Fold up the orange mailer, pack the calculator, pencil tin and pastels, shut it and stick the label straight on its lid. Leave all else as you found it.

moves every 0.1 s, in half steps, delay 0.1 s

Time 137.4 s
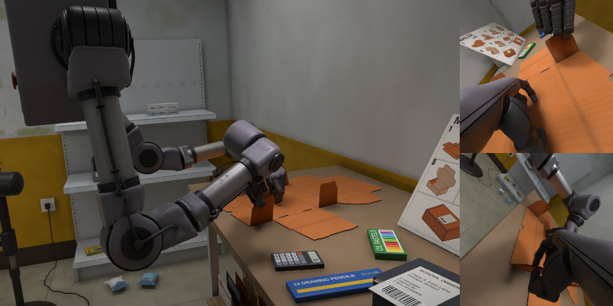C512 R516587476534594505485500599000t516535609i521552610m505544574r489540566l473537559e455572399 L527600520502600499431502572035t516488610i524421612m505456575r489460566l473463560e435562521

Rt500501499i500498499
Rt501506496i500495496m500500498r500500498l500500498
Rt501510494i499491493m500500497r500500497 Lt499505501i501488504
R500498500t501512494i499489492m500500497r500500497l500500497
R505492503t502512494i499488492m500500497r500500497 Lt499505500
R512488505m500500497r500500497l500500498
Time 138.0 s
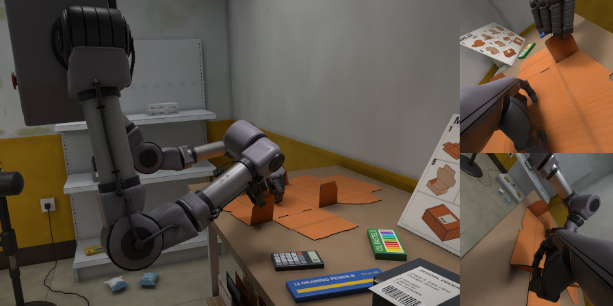C512 R517587476533594505485500599000t515537608i521551610m505544571r489540563l473537556e456572399 L527600520502600499431502572036t515490610i524421612m505456575r489460566l473463560e435562521

R519484509m500500497r500500497l500500498 Lt499505500
R527484513m500500497r500500497l500500498
R534486517 Lt499505500
R539490520m500500497r500501497l500501498 Lt499505500
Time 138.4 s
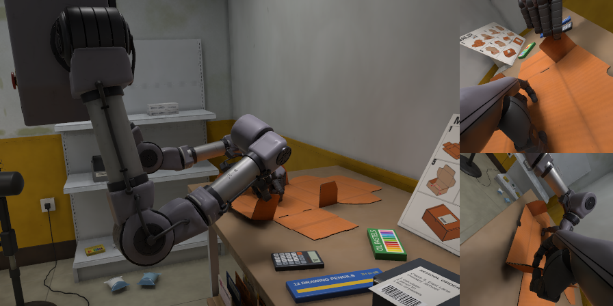C512 R522584479533594505485500599000t514536608i521550609m505544567r489540559l473537554e462572404 L527600520502600499431502572037t515491610i524421612m505456575r489460566l473463560e435562521

R544496523 Li501488503
R546502522i499489493m500500497l500501498
R543508521m500501498r500501499
R541516520
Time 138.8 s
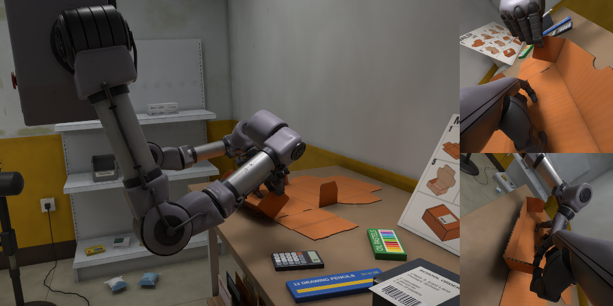C512 R530583484533594505485500599000t514536608i521550609m505544564r488541557l473539552e467571409 L527600520501600499431502572037t515491610i524421612m505456575r489460566l473463560e435562521

R541522520i499490494m500501499r500502499l500501499
R538528518
R535532515 Lt498505500
R524526512t502506497i500495497
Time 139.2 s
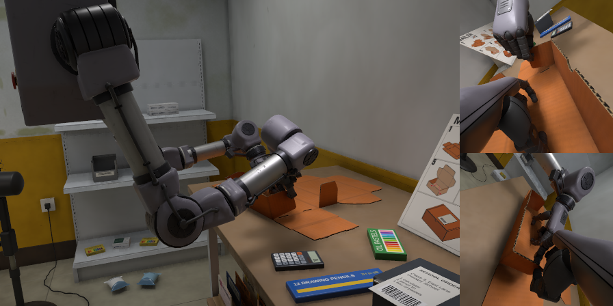C512 R539589488533594505485500599000t514537608i521549609m505545563r488543555l472540551e473569415 L527600520501600499431502572037t515491610i524421612m505456575r489460566l473463560e435562521

R510510506t500499500i500500499r500499500
R502496499i500501500
R499486498
R507466502499500504500t500499500i500501500
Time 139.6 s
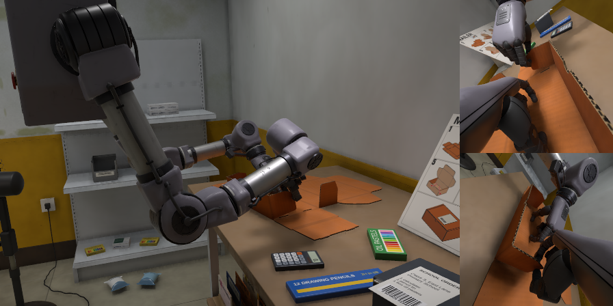C512 R541589489533594505485500599000t514535608i521550609m505545563r488542556l472540551e474569416 L527600520501600499431501572038t515491610i524420612m505456575r489460566l473463560e435562521

R522436511499500511500t500497500i500506500m500499504r500499503l500499503
R548430522498500515500t501494500i501510501m500498507r500499505l501498505
R570456534498500515500t501491502i501512501m500498508r500500506l501498505
R585480543497500513500t501489501i501512501m500500506r500499506l500499505
